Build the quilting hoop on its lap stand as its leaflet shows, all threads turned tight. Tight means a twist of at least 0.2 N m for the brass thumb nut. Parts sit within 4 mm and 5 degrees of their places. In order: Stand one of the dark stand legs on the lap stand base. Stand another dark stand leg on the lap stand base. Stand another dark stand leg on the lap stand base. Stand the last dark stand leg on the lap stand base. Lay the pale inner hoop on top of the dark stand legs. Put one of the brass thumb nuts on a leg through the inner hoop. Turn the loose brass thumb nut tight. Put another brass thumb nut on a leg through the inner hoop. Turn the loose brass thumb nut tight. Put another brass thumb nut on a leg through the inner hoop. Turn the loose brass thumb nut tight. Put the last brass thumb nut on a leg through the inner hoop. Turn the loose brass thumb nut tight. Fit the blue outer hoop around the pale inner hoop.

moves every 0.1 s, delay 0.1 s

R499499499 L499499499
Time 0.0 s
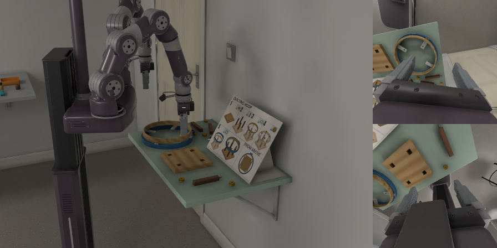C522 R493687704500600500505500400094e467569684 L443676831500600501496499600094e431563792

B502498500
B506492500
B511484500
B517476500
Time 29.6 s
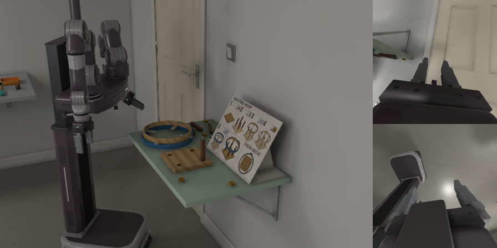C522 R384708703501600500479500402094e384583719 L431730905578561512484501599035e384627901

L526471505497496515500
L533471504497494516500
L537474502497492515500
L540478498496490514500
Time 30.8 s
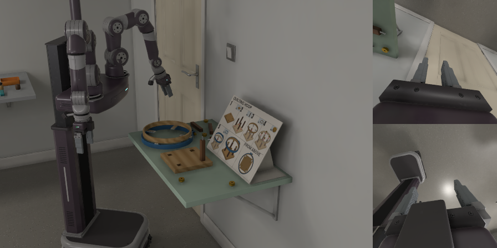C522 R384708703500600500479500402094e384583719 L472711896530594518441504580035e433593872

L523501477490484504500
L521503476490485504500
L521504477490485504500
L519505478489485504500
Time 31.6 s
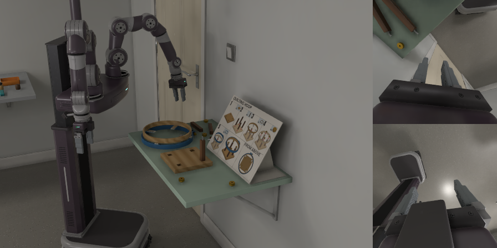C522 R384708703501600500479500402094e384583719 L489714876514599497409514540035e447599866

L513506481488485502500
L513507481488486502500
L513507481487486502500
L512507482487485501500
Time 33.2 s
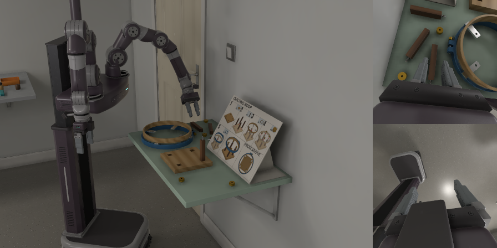C522 R384708703500600500479500402094e384583719 L508725845526578443408501460035e459622868

hold
hold
hold
hold
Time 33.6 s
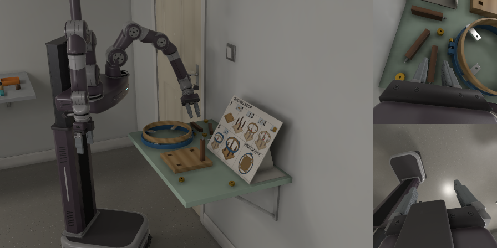C522 R384708703500600500479500402094e384583719 L509726844526577442409500459035e460623868

L499500501
L498500501
hold
hold
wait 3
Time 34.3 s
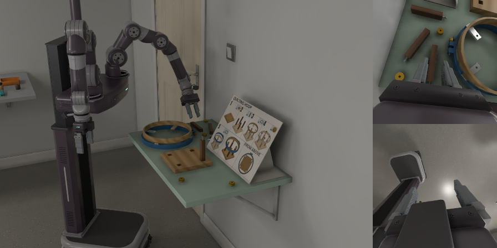C522 R384708703500600500479500402094e384583719 L508726845526577442409500459035e459624869

hold
L500509501499499500500
L501518501
L501523501500499500500
L500522501
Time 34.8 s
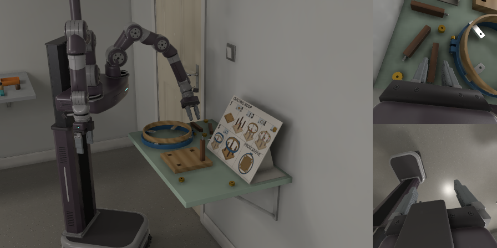C522 R384708703500600500479500402094e384583719 L509731845527576441409499458035e460627869

L499518500
L499512500
L499506500
L500503501
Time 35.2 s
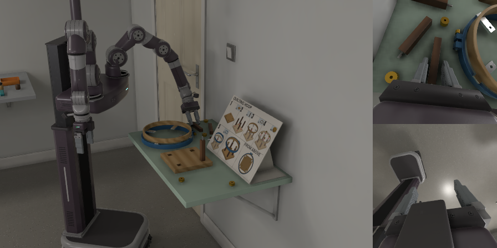C522 R384708703500600500479500402094e384583719 L509738845527577442409499457035e462634870

hold
hold
L499499500
L499499500500500500465
hold
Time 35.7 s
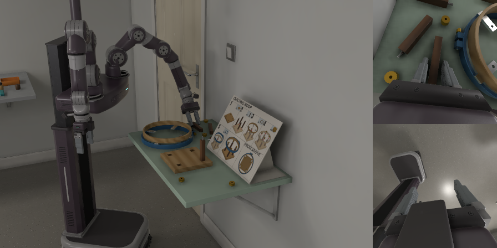C522 R384708703500600500479500402094e384583719 L509739845527577442410500457035e462635870

hold
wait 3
L499493500500501498500
L499487500501502496500
L499481499502506493500
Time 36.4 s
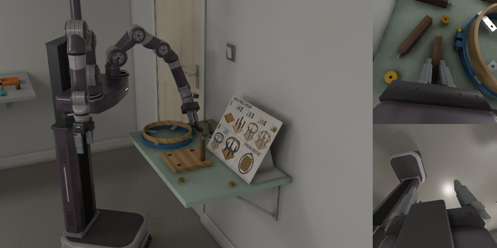C522 R384708703500600500479500402094e384583719 L509738845528576442409501458019e461634870

L499478497504509490500
L498478495505511487500
L497480492505512486500
L496482490505512486500
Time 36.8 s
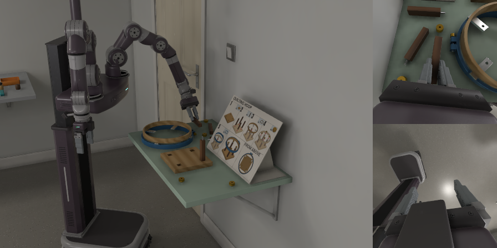C522 R384708703500600500479500402094e384583719 L509730844532576443406515469019e458627868

L496483489505512486500e483490490
L495484487506512486500e483492489
Re500500501 L495485486506512486500e489488490
L495486485506511486500
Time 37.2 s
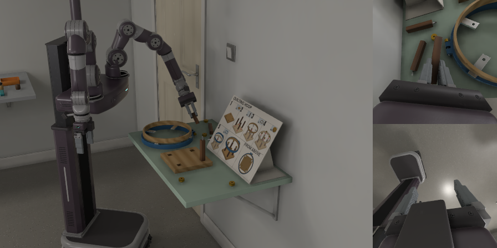C522 R384708703500600500479500402094e384583719 L507723839537573443408536487019e451623864

L495488484506512486500
L495489483506512486500
L495489482506512486500
L495490482507512486500
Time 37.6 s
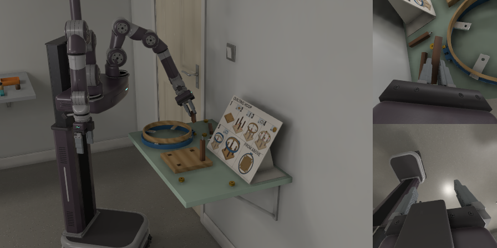C522 R384708703500600500479500402094e384583719 L505718833542571443417555506019e446619859

L495490481507512486500
L495491481507512486500
L496491481507512487500
L496492481507512487500
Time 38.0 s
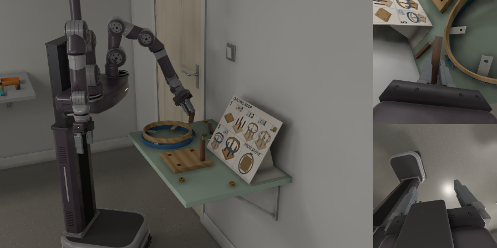C522 R384708703500600500479500402094e384583719 L503714825546568443432569526019e442616855

L496492480507512487500
L496493480507512486500
L497493479508512487500
L498494479508513487500
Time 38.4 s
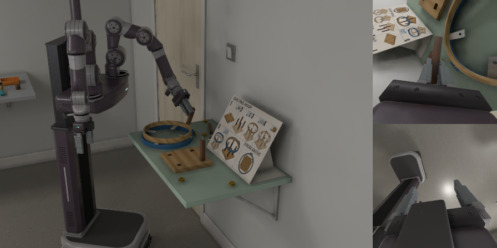C522 R384708703500600500479500402094e384583719 L501712816549565442452576544019e441613851

L497494479508513487500
L497494480508512487500
L498494480508512488500
L498495479508513488500
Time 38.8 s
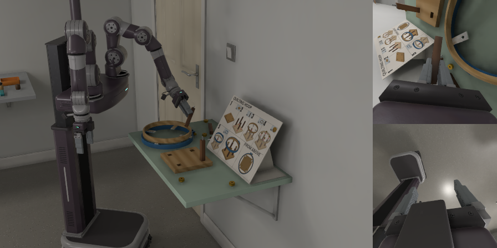C522 R384708703500600500479500402094e384583719 L500709807550563440476576560019e440612846

L499495479508513488500
L499495479508513488500
L499496478508513488500
L499496478508514488500
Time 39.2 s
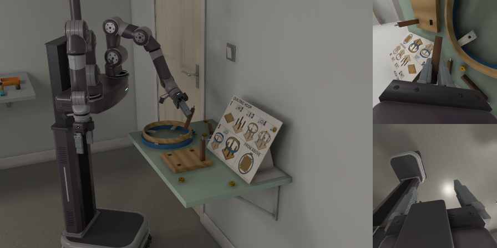C522 R384708703500600500479500402094e384583719 L500707798550561439501571571019e439612842

L499496478508514489500
L500497479508513489500
L500497479508513489500
L500498479508514489500
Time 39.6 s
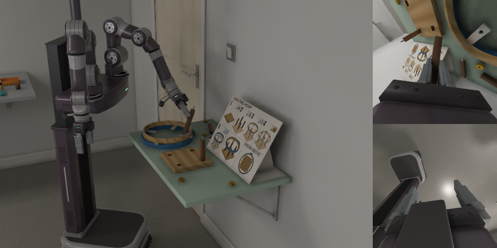C522 R384708702500600500479500402094e384583719 L500706788548560436529558576019e439613837

L500499478508514489500
L500499478507514489500
L500500478507514489500
L501500478508515490500
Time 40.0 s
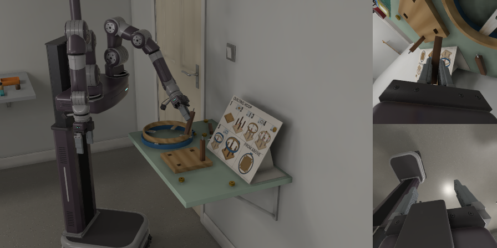C522 R384708702500600500479500402094e384583719 L500706779545561434550544575019e439615834

L501501479508515490500
L501502479507514490500
L501504479507514489500
L501505480507515489500
